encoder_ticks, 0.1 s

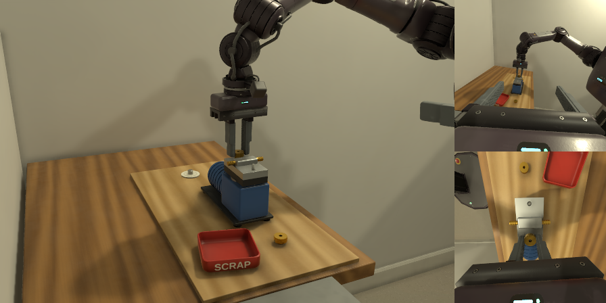R joints 121 35 -133 80 -70 28 -140, 569 -280 146, 0 0 -100, 100 3 0, 24. L joints 56 61 -37 90 -65 58 -130, 513 173 334, -3 -99 -10, -100 2 7, 110. Torso joints 730. Base. Camera 963 470 434, -42 -85 -33, -90 44 1
3421,2443,536,2964,1254,2370,455,24,2687,2739,1627,3071,1313,2713,569,110,730,0,0,2048

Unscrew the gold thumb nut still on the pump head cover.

3420,2443,535,2964,1254,2370,454,39,2687,2739,1627,3071,1313,2713,569,110,730,0,0,2048
